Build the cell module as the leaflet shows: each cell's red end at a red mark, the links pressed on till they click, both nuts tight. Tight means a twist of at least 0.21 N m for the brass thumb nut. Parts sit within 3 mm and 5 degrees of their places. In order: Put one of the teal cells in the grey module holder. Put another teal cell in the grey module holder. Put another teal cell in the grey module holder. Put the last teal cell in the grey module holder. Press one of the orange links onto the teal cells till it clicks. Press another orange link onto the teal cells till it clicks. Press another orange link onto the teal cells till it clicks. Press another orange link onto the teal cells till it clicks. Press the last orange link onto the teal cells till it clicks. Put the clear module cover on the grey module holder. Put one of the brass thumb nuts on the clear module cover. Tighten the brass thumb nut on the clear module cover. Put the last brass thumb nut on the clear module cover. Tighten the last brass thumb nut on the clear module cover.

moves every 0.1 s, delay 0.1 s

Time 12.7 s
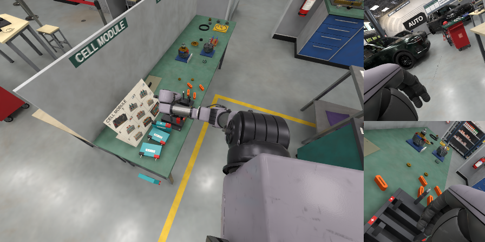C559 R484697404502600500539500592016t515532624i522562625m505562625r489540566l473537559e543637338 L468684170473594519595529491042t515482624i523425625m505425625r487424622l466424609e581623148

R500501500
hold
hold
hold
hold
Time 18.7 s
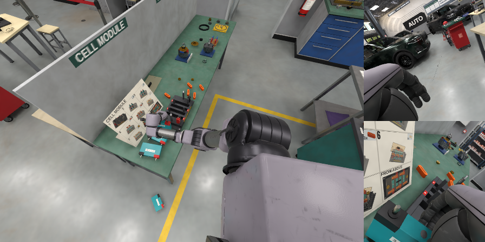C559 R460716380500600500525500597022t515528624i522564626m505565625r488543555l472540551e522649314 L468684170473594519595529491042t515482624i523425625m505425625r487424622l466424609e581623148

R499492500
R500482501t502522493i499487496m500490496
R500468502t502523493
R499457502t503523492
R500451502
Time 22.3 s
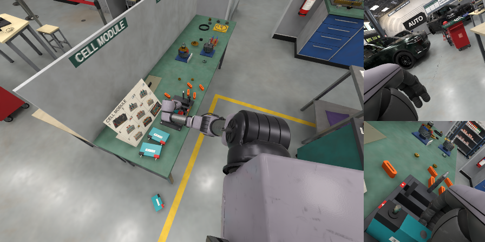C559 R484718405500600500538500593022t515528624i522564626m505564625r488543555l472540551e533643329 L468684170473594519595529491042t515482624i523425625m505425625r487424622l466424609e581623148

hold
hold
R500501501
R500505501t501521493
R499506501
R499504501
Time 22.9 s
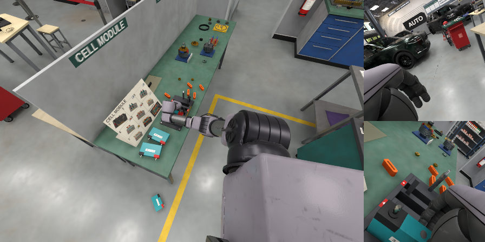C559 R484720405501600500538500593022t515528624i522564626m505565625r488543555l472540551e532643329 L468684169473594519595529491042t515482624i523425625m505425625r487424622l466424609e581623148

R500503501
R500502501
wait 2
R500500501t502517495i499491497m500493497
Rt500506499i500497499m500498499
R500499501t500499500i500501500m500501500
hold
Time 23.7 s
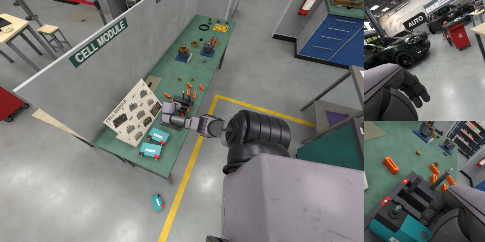C559 R484722405500600500538500593023t514527624i522564625m505564625r488543555l472540551e529643328 L468684170473594519595529491042t515482624i523425625m505425625r487424622l466424609e581623148

R500499501i500501500m500501500
R500497500t500500499i500501500m500501500
R500487500t500498500i500503500m500503500
R501477500t500497500i500504500m500503500
R500465499500499501500
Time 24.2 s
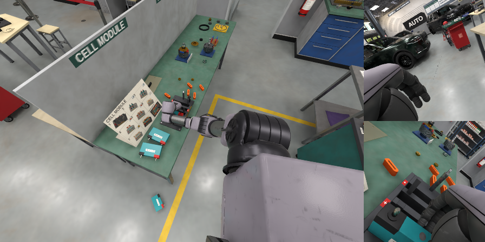C559 R484720405500600501538499593027t514524624i522566626m505567625r488543555l472540551e531643329 L468684170473594519595529491042t515482624i523425625m505425625r487424622l466424609e581623148

R498457497502498501500t501500500i500503500m500502500r500498504l500499504
R494458493506495501500t501500500i500502500m500503500r500499505l501498505
R489466487510491503500r500499505l501498506
R487478484512489504500t500498500i500502500m500503500r500499505l500499504
R487488483513488505500t500499500m500501500r500499505l500500503
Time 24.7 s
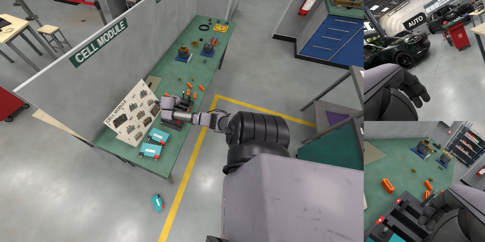C559 R481700402498600509531492595034t515523624i523571626m505571625r488542560l473538556e545641333 L468684170473594519595529491042t515482624i523425625m505425625r487424622l466424609e581623148

R486496483514488505500t500497500i500503500m500502500r500499504l500500502
R486501483513488506500t500499500i500501500
R486504482513487507500t500497500i500503500m500503500r500499501
R486505482512486506500t500499500i500501500m500501500
R483506480509485504500t500496500i500504500m500504500
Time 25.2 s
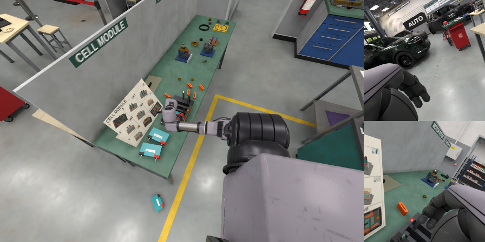C559 R474697394484594531512470595039t515520624i523574626m505574625r489540566l473538559e553645324 L468684170473594519595529491042t515482624i523425625m505425625r487424622l466424609e581623148

R479507478507483501500t500498500i500501500m500501500
R477507477505482498500t500495500i500504500m500504500
R478507477503482497500t500499500i500501500m500501500
R477506478502482497500t500496500i500504500m500504500
R477506477503481496500t500499500i500501500m500501500
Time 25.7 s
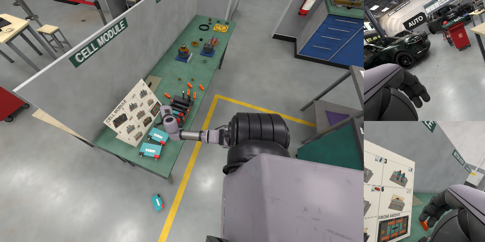C559 R463700383474590535484460590047t515516624i523578626m505578625r489540566l473538559e554649316 L468684170473594519595529491042t515482624i523425625m505425625r487424622l466424609e581623148

R477506477503481496500t500496500i500504500m500504500
R477506478503482496500t500499500i500501500m500501500
R478506480502484493500t500496500i500504500m500504500
R480505482501487488500t500499500i500501500m500501500
R482503485500489485500t500496500i500504500m500504500
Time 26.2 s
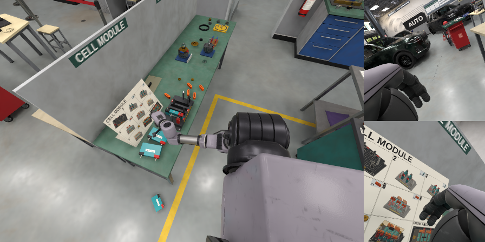C559 R451703372471591531453458578054t515513624i524581626m505581625r489540566l473538559e551651311 L468684170473594519595529491042t515482624i523425625m505425625r487424622l466424609e581623148

R484503486500491484500
R484504487501491483500
R485505487502492483500
R485506487503493483500
R486507487503493483500
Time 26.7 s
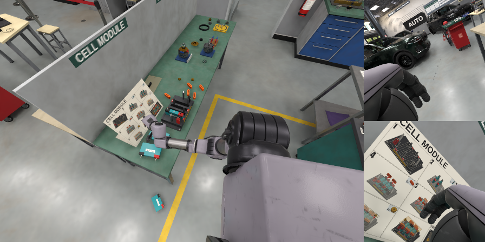C559 R443706364493595530430475567061t515509624i524585626m505585625r489540566l473538559e538654305 L468684170473594519595529491042t515482624i523425625m505425625r487424622l466424609e581623148

R486508488504493484500
R488511489504494485500
R491513491504495489500
R493514494503497492500
R498509497
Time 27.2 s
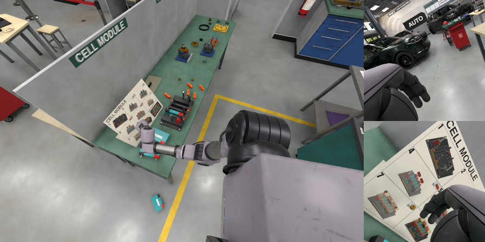C559 R437711358516592537418491557061t515509624i524585626m505585625r489540566l473538559e524654298 L468684170473594519595529491042t515482624i523425625m505425625r487424622l466424609e581623148

R499504499500499499500
hold
R500500501500500500500
R500500500
R500505500e500505500 L500505500e500505500
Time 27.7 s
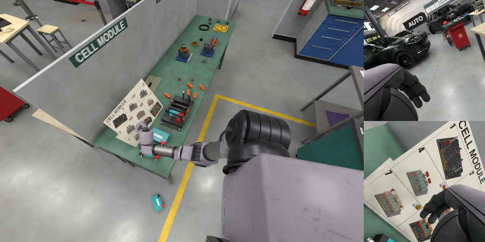C559 R436713358518591538417494555061t515509624i524585626m505585625r489540566l473538559e522654297 L468684170473594519595529491042t515482624i523425625m505425625r487424622l466424609e581623148

R500513500e500513500 L500513500e500513500
R500521500e500520500 L500521500e500520501
R500525500e499522500 L500525500e500523501
R500525500e499521500 L500525500e499523501
R500523500e500521500 L500523500e500522501
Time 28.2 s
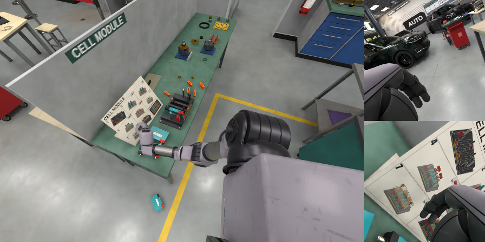C559 R436714358518591538417494556061t515509624i524585626m505585625r489540566l473538559e521653297 L468685170473594519595529491042t515482624i523425625m505425625r487424622l466424609e581622148

R500519500e501521500 L500519500e500520500
R500512500e502519500 L500512500e501516498
hold
hold
hold
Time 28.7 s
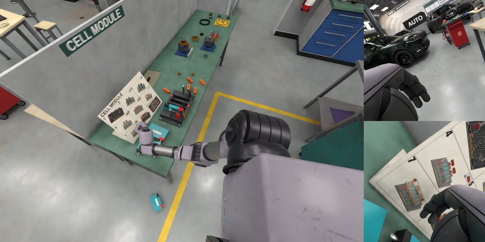C559 R436713358518591538417493555061t515509624i524585626m505585625r489540566l473538559e522654297 L468684170473594519595529491042t515482624i523425625m505425625r487424622l466424609e581623148

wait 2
Rt500499500i500501500
Rt500495501i500506501m500489496
Rt500488501i501512501m500470483
Rt501483499i502515499m500463465
Rt501485498i501513498m500474459
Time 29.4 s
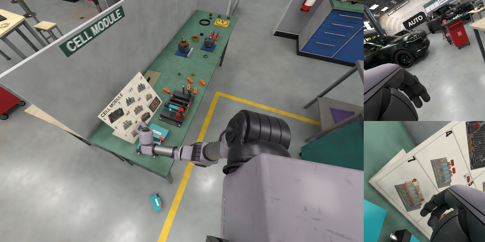C559 R436713358518591538417493555064t514503625i525592627m505571619r489540566l473538559e522654297 L468684170473594519595529491042t515482624i523425625m505425625r487424622l466424609e581623148

Rm500488472
hold
Rm500498493
hold
R500502500t500502501i500494501
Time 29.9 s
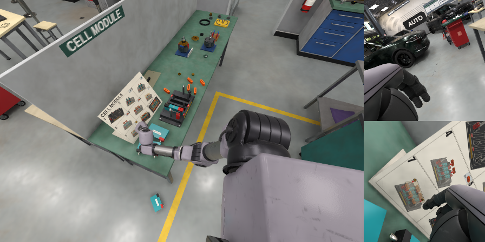C559 R436713358518591538417493555071t515488623i526605625m505544578r489540566l473538559e522654297 L468684170473594519595529491042t515482624i523425625m505425625r487424622l466424609e581623148

R500506499t500506501i499491501m500500499
R500509499t500509501i499489501
R500510499t500511501i499490500
R501510499t500510501i499490495
R501510499t500506499i500490490
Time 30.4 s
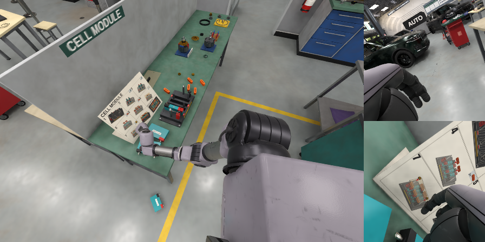C559 R436716358518591538417494556056t515497625i525592626m505543574r489540566l473538559e521654297 L468684170473594519595529491042t515482624i523425625m505425625r487424622l466424609e581623148

R500510499500499500500t500504496i500490486
R500510500t500506492i500491489
R500508500t500509488i499491494
Rt500509486i499490498
R500501500t500510491i500494500
